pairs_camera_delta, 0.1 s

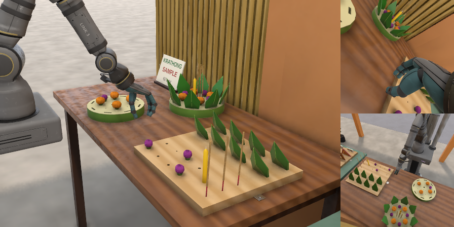R -92 1 1195, 7 97 23, 89 -17 43, 35, tips 13 15 105, 18 63 106, 3 63 105. Base. Camera 507, 0 -93 -36

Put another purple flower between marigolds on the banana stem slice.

position x=+13 y=+29 z=-61 rotation rx=-0.6 ry=+19.0 rz=+7.6 thumb thumb_x=+0 thumb_y=+0 thumb_z=+0 index index_x=+0 index_y=+0 index_z=+0 middle middle_x=+0 middle_y=+0 middle_z=+0
